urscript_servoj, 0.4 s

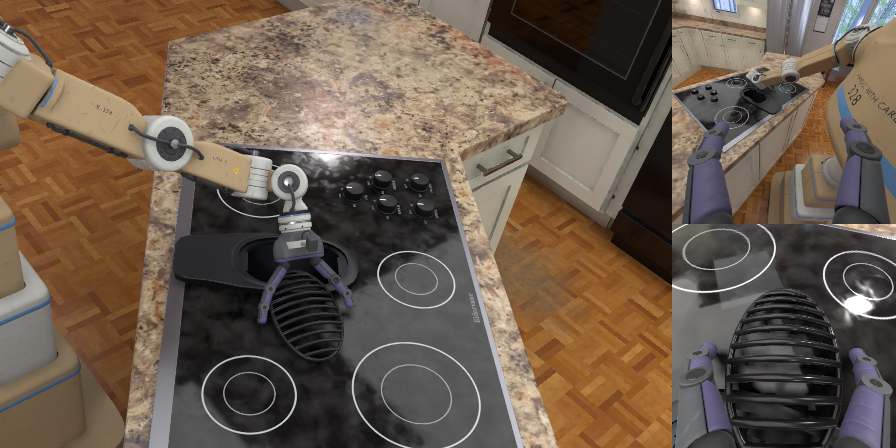R joints 47 19 -24 19 43 -74 160, 400 -616 16, -25 -65 -72, -93 36 0, 126, tips 0 -84 140, 0 84 141. L joints 63 61 -35 132 -50 31 -169, 289 107 413, -3 -94 -35, -98 -4 18, 126, tips 0 75 146, 0 -74 147. Torso joints 666. Camera -307 -1280 1086, 56 50 -66, 75 -65 14
servoj([0.8259, 0.3293, -0.4230, 0.3295, 0.7505, -1.2974, 2.7963]) # right
rq_move(0) # right
set_thumb([0.000, -0.084, 0.140]) # right
set_index([0.000, 0.084, 0.141]) # right
servoj([1.0986, 1.0685, -0.6031, 2.3073, -0.8710, 0.5497, -2.9579]) # left
rq_move(0) # left
set_thumb([0.000, 0.075, 0.146]) # left
set_index([0.000, -0.074, 0.147]) # left
set_torso([0.666])

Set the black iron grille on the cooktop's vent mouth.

servoj([0.8096, 0.3308, -0.4169, 0.3598, 0.8008, -1.3066, 2.7488]) # right
set_thumb([0.000, -0.084, 0.141]) # right
